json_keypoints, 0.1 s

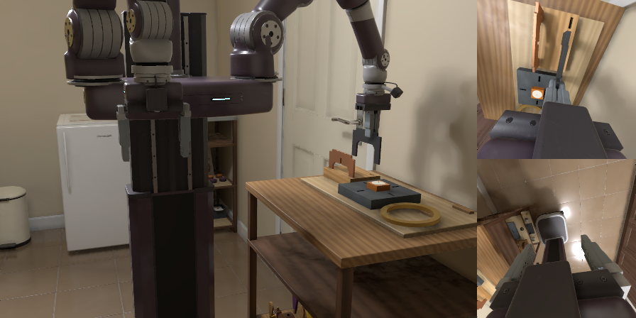R 332 -104 252, 0 0 -100, 0 -100 0, 94. L -63 617 178, 0 0 -100, -3 100 0, 6. Base. Camera 1148 -221 426, -92 31 -23, 32 95 0
{"right": {"points": [332.3, -104.3, 371.8, 332.3, -47.5, 251.7, 332.3, -161.5, 251.9]}, "left": {"points": [-63.7, 616.6, 298.0, -63.5, 629.3, 178.0, -62.8, 603.8, 178.0]}, "base": [0.0, 0.0, 0.000]}

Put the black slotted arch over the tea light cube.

{"right": {"points": [333.2, -104.1, 371.6, 333.0, -47.1, 251.6, 333.0, -161.1, 251.6]}, "left": {"points": [-16.8, 601.8, 295.9, -16.3, 611.2, 175.9, -15.8, 591.2, 176.0]}}
